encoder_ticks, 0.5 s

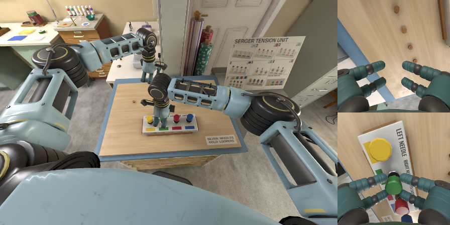R joints 80 -5 -92 82 80 -88 85, 382 119 75, 1 0 -100, 100 4 1, 20, tips 19 -18 109, 19 18 109, -19 18 109, -19 -18 109. L joints 92 36 -97 68 -87 85 -155, 585 243 118, 0 1 -100, -99 11 0, 28, tips 19 22 109, 19 -22 109, -19 -22 109, -19 23 109. Torso joints 724. Base. Head 15 57. Camera 123 20 561, 53 14 -84, 26 -96 0
2957,1992,1003,2984,2954,1052,3017,20,19,-18,109,19,18,109,-19,18,109,-19,-18,109,3091,2457,944,2818,1059,3015,284,28,19,22,109,19,-22,109,-19,-22,109,-19,23,109,724,0,0,2048,2221,2692

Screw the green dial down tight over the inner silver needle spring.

2985,1993,978,2984,2988,1077,2224,20,19,-19,109,19,18,108,-19,18,109,-19,-19,108,3091,2457,944,2818,1059,3016,284,28,19,22,109,19,-22,109,-19,-22,109,-19,23,109,723,0,0,2048,2221,2692
